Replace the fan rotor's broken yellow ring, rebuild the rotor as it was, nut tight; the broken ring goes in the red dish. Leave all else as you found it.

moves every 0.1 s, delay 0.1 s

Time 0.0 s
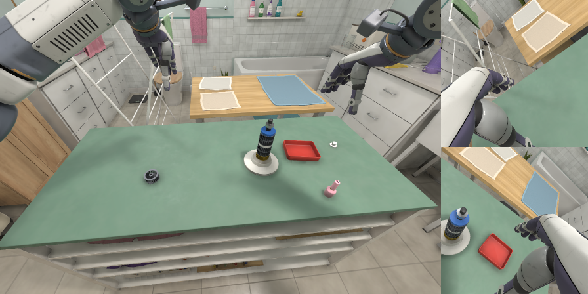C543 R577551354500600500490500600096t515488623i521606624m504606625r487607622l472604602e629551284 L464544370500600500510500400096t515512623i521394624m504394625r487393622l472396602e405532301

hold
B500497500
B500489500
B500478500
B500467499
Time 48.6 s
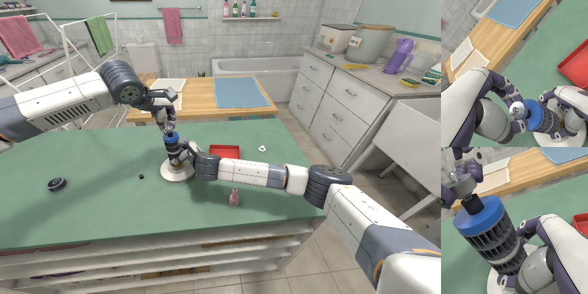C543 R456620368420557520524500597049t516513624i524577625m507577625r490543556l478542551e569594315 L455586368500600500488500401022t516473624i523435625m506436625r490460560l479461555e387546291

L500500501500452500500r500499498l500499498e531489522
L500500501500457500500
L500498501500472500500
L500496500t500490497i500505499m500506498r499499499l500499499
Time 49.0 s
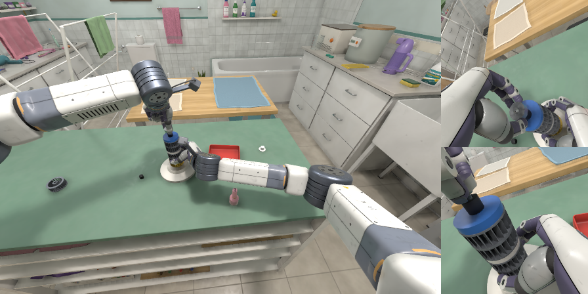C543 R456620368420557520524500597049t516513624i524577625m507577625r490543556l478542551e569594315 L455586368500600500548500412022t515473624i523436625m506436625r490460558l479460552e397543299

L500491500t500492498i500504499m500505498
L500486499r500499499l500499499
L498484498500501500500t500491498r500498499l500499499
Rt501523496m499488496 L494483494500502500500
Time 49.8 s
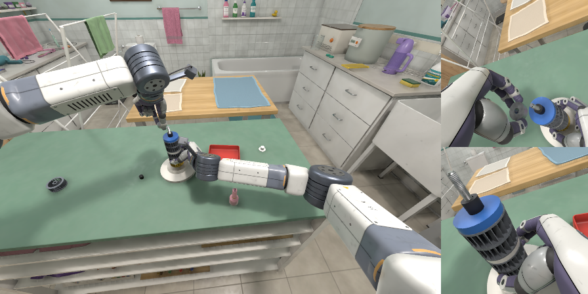C543 R456620368420557520524500597049t517513624i524577625m507577625r490543556l478542551e569594315 L451578363500600501553501415022t515473624i524436625m506436625r490457556l478458551e394539296

L476523471499511500500t501492498i499504499m500505498
L478535475499511500500
L483545480499511500500
L487550484500511500500t501491498i500503499e479521477
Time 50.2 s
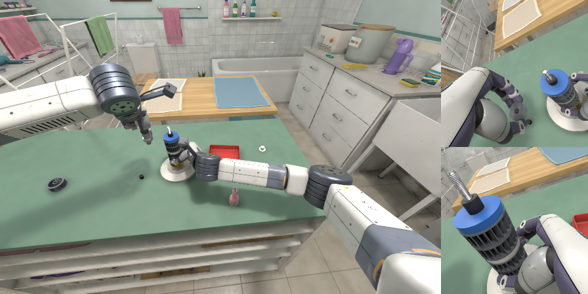C543 R456620368420557520524500597049t517513624i524577625m507577625r490543556l478542551e569594315 L441587350500600500539500408022t514473624i523436625m506436625r490457556l478458551e378546282

L488556486500511500500
L488557486500511500500
L488558486499511499500
L489555487500510499500
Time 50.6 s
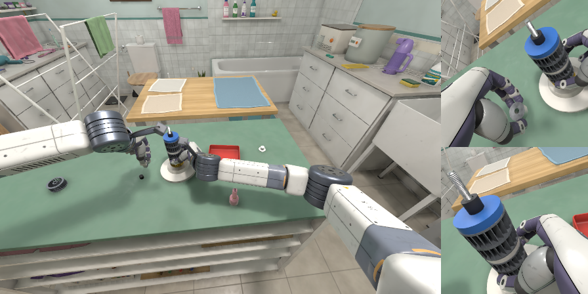C543 R456620368420557520524500597049t517513624i524577625m507577625r490543556l478542551e569594315 L436608345500600500525500403022t514473624i524436625m506436625r490457556l478458551e372555274

L490551488500509500500
L491547490500508500500t501489497i499505498m500506498e493514486
L493538492500506500500t501490498i499504499m500505498
L496529495500504500500
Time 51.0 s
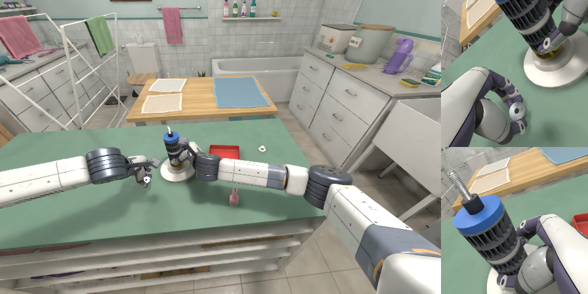C543 R456620368420557520524500597049t517513624i524577625m507577625r490543556l478542551e569594315 L433625341500600500515500401022t514473624i524436625m506436625r490457556l478458551e369561269

L498520498t502489498m499506498
L499514500t501491498m499505498
L500509501
L500505500
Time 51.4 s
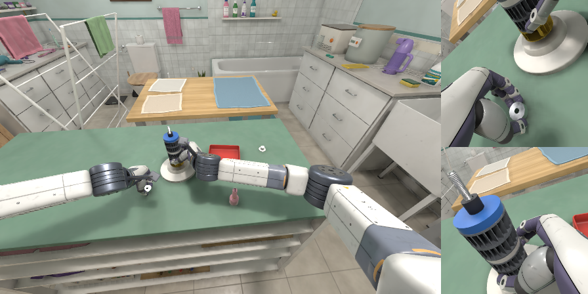C543 R456620368420557520524500597049t517513624i524577625m507577625r490543556l478542551e569594315 L432634339500600500511500401022t515473624i524436625m506436625r490457556l478458551e369564267

hold
hold
hold
Rt499523496m499489497 L500501501t500493499i500503499m500503499
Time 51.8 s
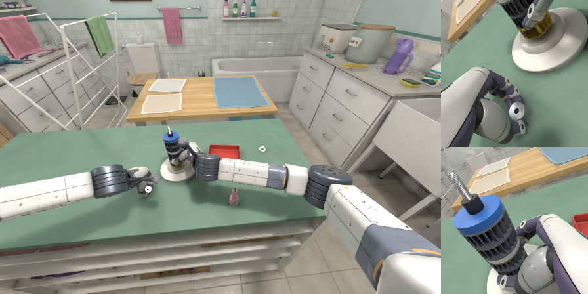C543 R456620368420557520524500597049t517513624i524577625m507577625r490543556l478542551e569594315 L432636339500600500511500401022t515473624i523436625m506436625r490457556l478458551e369564268

Lt500498500i500501500m500501500
R500501500 Lt500501500i500499500m500499500
Lt500503500i500496500m500497500
Lt500505500i500495500m500495500
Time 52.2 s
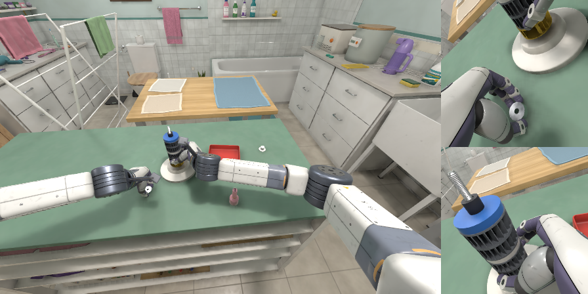C543 R456620368420557520524500597049t516513624i524577625m506577625r490543556l478542551e569594315 L432636339500600500511500401024t515474625i524435625m506435625r490457556l478458551e369565268

Lt500516500i500482500m500482500r500500503l500502504
Lt500526500i500473500m500473500r500501504l500501503
Lt500527500i500473500m500471500r500502507l501502506
Li500482500
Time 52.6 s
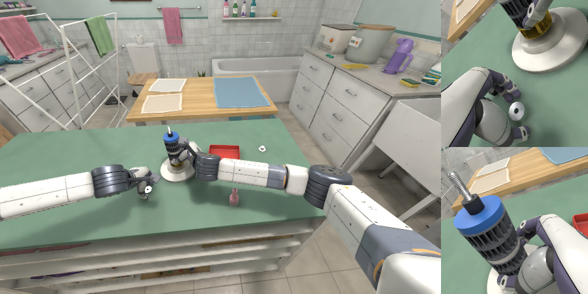C543 R456620368420557520524500597049t516513624i524577625m506577625r490543556l478542551e569594315 L432636339500600500511500401056t515489625i524418626m506418626r490458558l478460553e369565268

Lr500500503l500500503
Lr500500502l500500502
R500500501 Lr500500502l500500502
R500498501 Ll501501502
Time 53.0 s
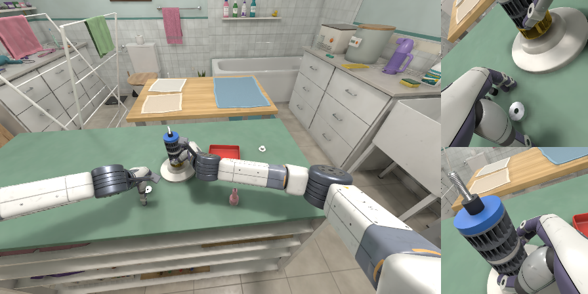C543 R456620368420557520524500597049t516513624i524577625m506577625r490543556l478542551e569594315 L432636339500600500511500401092t514507624i524400626m506399625r490459564l478460558e369565268

R500495500 L500498500
R500491500 L500495500r500501501
R501487500 L500490500
R501484500 L500486500
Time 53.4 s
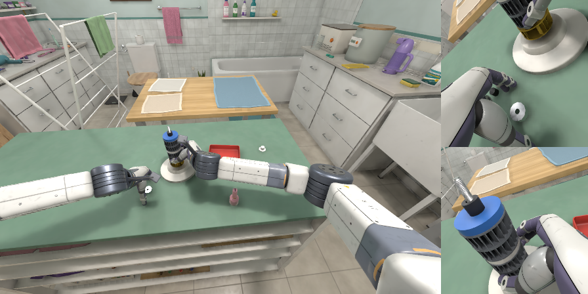C543 R456618368420557520524500597049t515513624i524577625m506577625r490543556l478542551e569593315 L432635339500600500511500401092t514507624i524400626m506399625r490460566l479461559e369564267

R501481500 L500483500501500499500
R501479500e502486506 L501481501501499499500
R501476500 L501482502501496497500
R500474500 L502484504501494496500
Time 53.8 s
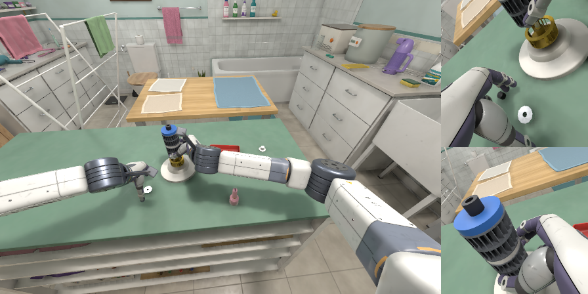C543 R457611368420557520524500597049t515513624i524577625m506577625r490543556l478542551e570590316 L432628340501600501512501401092t514507624i524400626m506399625r490460566l479461560e368562266

R500473500 L502488507503491494500
R500472500t502523496 L503491508503490493500
R500472500e502483506 L504493509504488491500
R500472500e500480507 L504494509504487491500
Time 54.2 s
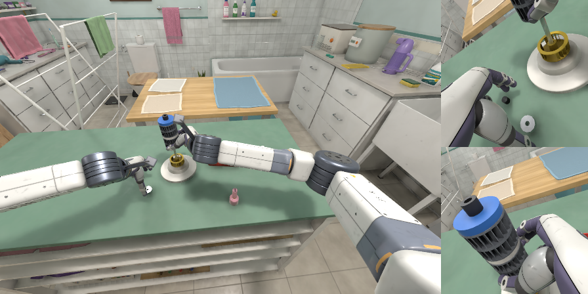C543 R456601368420557520524500597049t515513624i524577625m506577625r490543556l478542551e570585318 L433624342509600505524502403092t514507624i524400626m506399625r490460566l479461560e368562266

R500472500e500482506 L504495510504487491500
R500473500 L504495510504487491500
R500473500 L504495510504487490500e502501504
R500474500 L503495509504487491500
